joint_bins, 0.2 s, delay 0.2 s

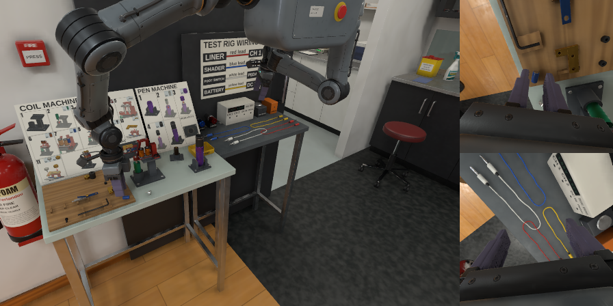R joints -10 4 -11 120 31 -99 95, 391 -218 1098, 19 8 -98, 91 -40 14, 94. L joints -34 69 -13 90 -43 -16 -36, 182 537 934, -2 -3 -100, 91 -41 -1, 26. Torso joints 712. Base. Camera -601 650 1523, 70 -50 -51, -56 -83 5

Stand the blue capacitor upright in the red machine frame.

128 128 128 128 128 128 128 255 137 122 123 119 125 129 123 71 128 128 128 128
